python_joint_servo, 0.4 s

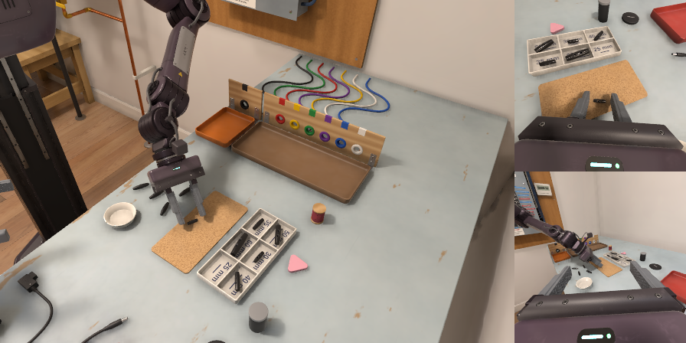R joints -1 78 -48 115 8 38 -134, 396 -146 965, 39 92 -8, 92 -39 1, 110. L joints 19 50 -60 107 -4 -43 -116, 505 146 809, 66 -17 -73, -25 -97 0, 39. Torso joints 770. Camera 985 -156 1455, -50 53 -68, 71 71 3
right.servo_j([-0.015, 1.364, -0.834, 2.003, 0.148, 0.660, -2.342])
right.gripper.move(0.110)
left.servo_j([0.330, 0.873, -1.052, 1.864, -0.073, -0.759, -2.024])
left.gripper.move(0.039)
torso.move(0.770)

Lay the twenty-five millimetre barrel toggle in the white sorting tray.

left.servo_j([0.333, 0.861, -1.064, 1.836, -0.060, -0.744, -2.041])
left.gripper.move(0.003)
